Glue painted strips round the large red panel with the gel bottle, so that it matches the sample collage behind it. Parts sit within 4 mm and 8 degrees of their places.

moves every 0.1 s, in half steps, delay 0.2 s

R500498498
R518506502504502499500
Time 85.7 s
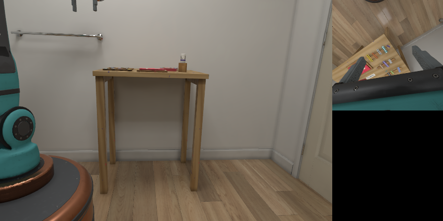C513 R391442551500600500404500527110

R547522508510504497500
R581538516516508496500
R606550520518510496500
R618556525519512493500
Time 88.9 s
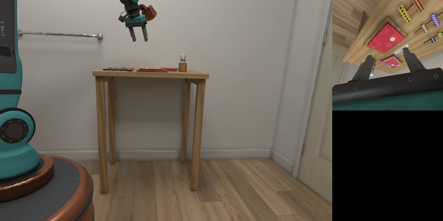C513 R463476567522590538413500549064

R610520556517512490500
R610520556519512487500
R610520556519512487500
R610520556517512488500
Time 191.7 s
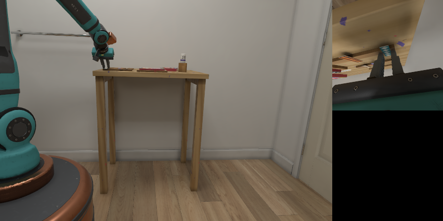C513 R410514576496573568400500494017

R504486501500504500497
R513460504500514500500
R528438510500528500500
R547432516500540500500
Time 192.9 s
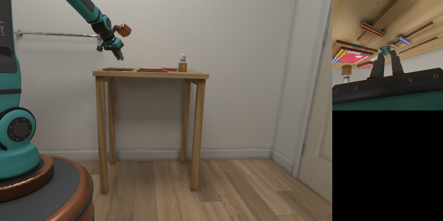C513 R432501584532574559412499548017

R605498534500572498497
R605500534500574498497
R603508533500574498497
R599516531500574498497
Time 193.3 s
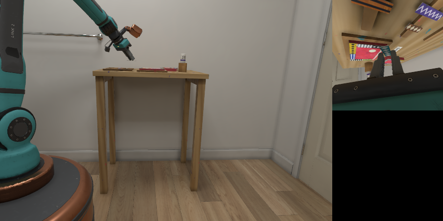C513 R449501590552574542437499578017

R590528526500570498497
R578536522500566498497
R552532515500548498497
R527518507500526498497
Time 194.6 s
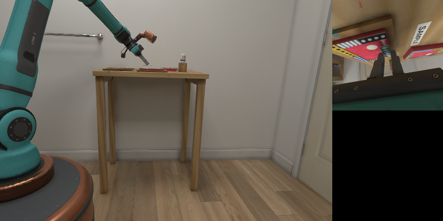C513 R470508597568573507491500600017

R500516500500500500497
R500508498500500500497
R498504500500500500510
R500500498500500500508
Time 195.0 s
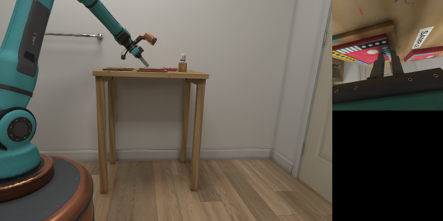C513 R470511597567574506491500600017

hold
hold
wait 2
R488474502500484500500
R476452503500468500500
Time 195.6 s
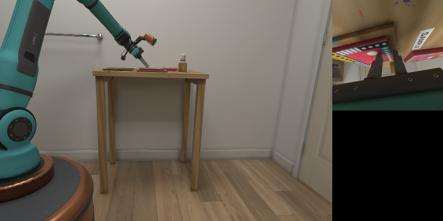C513 R470512597567574506491500600025

R458438504502450500500
R446446505502438498500
R436466506502432498500
R431480509502428498500
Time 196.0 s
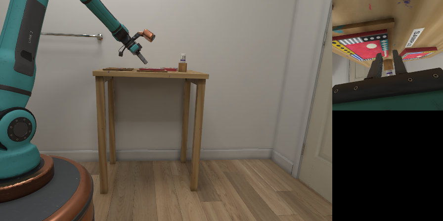C513 R466505598565574519472500596025

R426488508502428500500
R426492506502428500500
R432494503502434500500
R436494502502438500500
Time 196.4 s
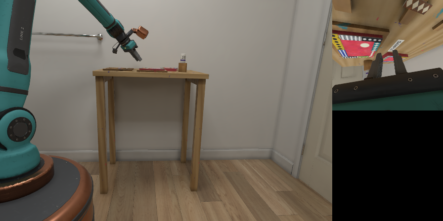C513 R455502599553573543436501577025

R440494502502442500500
R442496502502446500500
R446496501504448501500
R446494501502450502500
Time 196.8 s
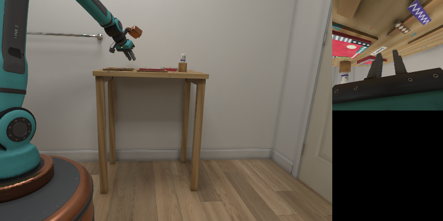C513 R445502600537573558415501553025

R445496499502448502500
R441496500502446500500
R435496498502440500500
R429494497502436502500
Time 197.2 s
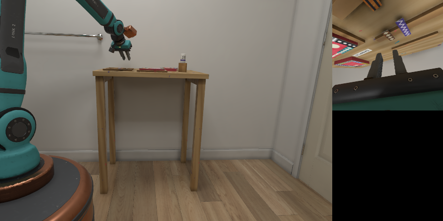C513 R435501600515572568402500522025

R443492497502448502500
R466494499
hold
R496498499
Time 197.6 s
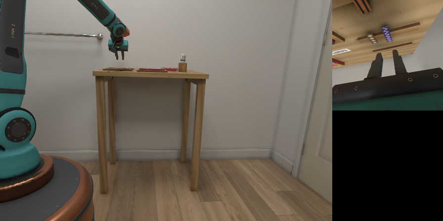C513 R425501600493571570401500489025

hold
hold
R498524512
R495550527
R494568531
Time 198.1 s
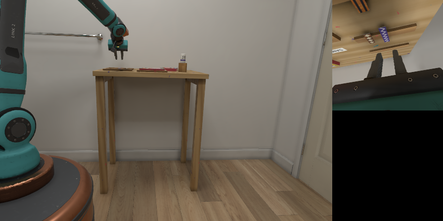C513 R424501600491571570401500487025

R495564523
R497546508
R498532502
hold
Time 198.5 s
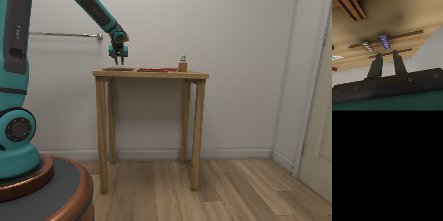C513 R424510604491571570401500487025

R498506498500498500500
hold
R500500498500500500497
R500500498500500500500
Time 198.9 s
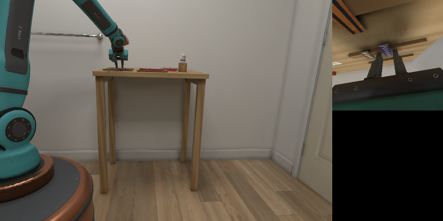C513 R423514605491571570401500487025

R500500498500500500497
R498500498500500500497
R498500498500500500497
R498500498500500500497
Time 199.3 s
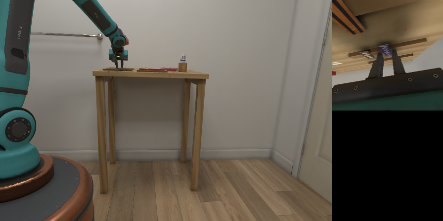C513 R423514605490571570401500486020

R500500500498500500497
hold
R500500500498500500497
R498500498500500500497
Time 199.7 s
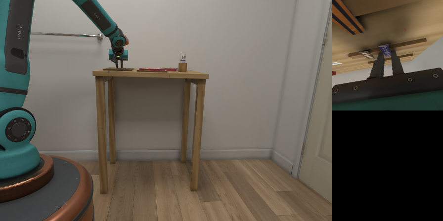C513 R423514605490571570401500486017

R498500498500500500497
R498500498500500500497
R500500498500500500497
R500500498500500500497
R500500498500500500497
R498500498500500500497
R498500498500500500497
R498500498498500500497
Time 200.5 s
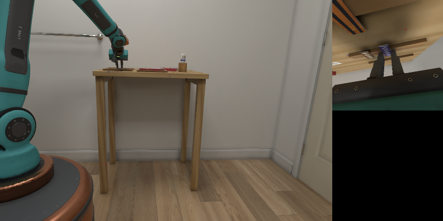C513 R423514605490571570401500487017

R500500500498500500497
hold
R500500500500500500497
R504488497500504500497
R510464497500512500497
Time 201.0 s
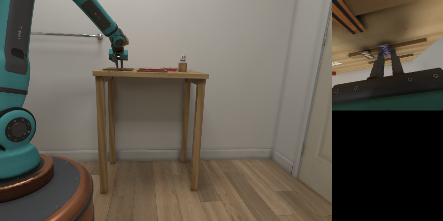C513 R424514605490571570401500487017

R528442496500526500500
R548430496500542500500
R566436495500554498500
R576454496500558498500
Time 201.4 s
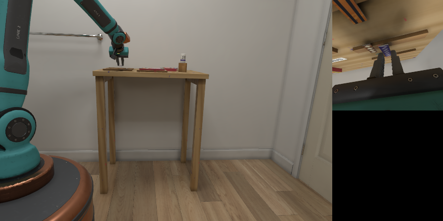C513 R425510605494571570400499493017

R580472495502556498497
R580486495502554498497
R580494495502554498497
R582496493500556498497
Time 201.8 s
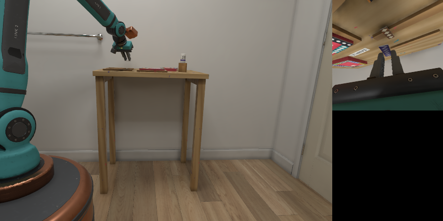C513 R439502604519571567404500527017

R586498491500558500497
R589498490500560500497
R595496489500564498497
R597498487500566498497
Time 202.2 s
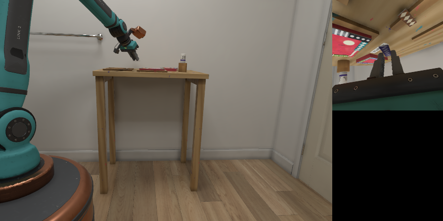C513 R451501603536572560415499553017

R599500487499568496497
R595504485500568498497
R593512486500568498497
R587520487500566498497
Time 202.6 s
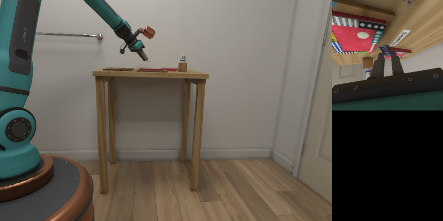C513 R467501601555572543440499580017

R579530488498564498497
R565534489498556498497
R541526491498538498497
R519512493498520498497
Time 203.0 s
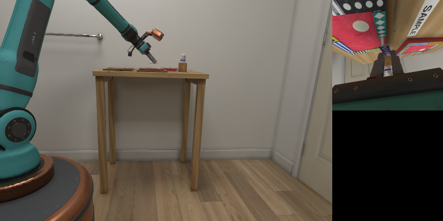C513 R483505599568571516478499598017

R503500496
R498498498500500500497
R498500498500500500497
R498498498500500500497
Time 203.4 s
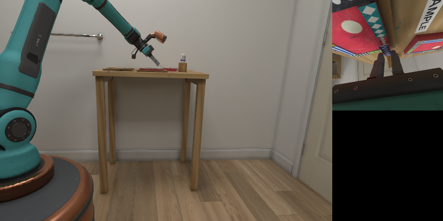C513 R487508599570571506491500600017

R498504498500500500497
R498512500500500500497
R498518500500500500497
R500518500500500500497
R498512498500500500497
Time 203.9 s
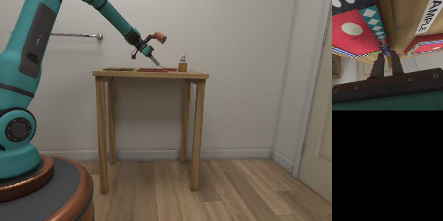C513 R487509599570571507490500600017

R498506498500500500508
hold
hold
R500498498
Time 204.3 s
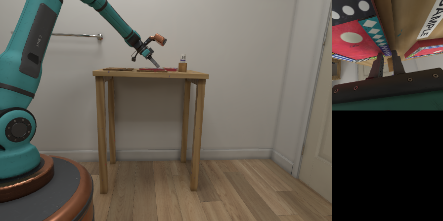C513 R487512599570571507490500600025

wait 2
R492478497
R483454494502500500540
R460430487502500502540
R441420478500500502533
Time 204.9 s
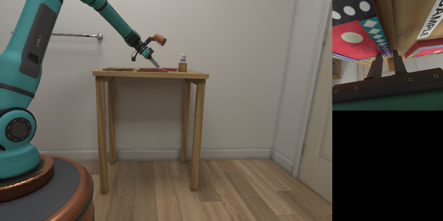C513 R487512599570571506490501600025

R419426468
R406436462499500504500
R400444459
R399448457501500504500
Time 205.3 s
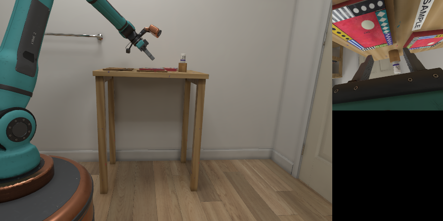C513 R479500596569572507490500600070

R397450457501500504500
R399450457501500506500
R410456461
R425462468499500504500
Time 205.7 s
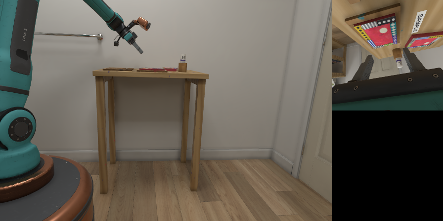C513 R459490588568573507490500600070

R453476478
hold
hold
R500498498
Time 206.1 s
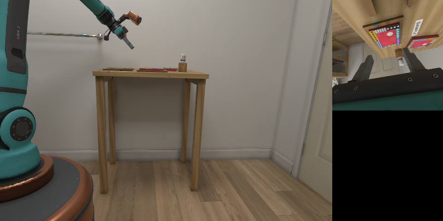C513 R448485583566574507490500600070

hold
hold
hold
hold
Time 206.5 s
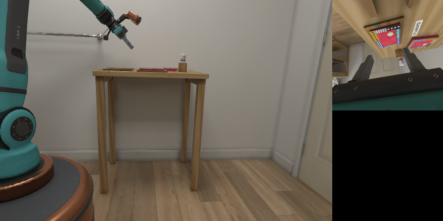C513 R448484583566575506490500600070

hold
hold
hold
hold
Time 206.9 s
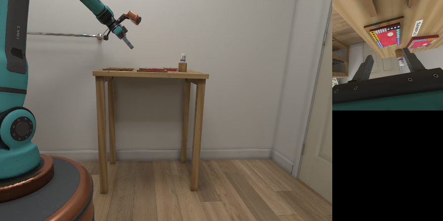C513 R448484583566575506490500600070

done
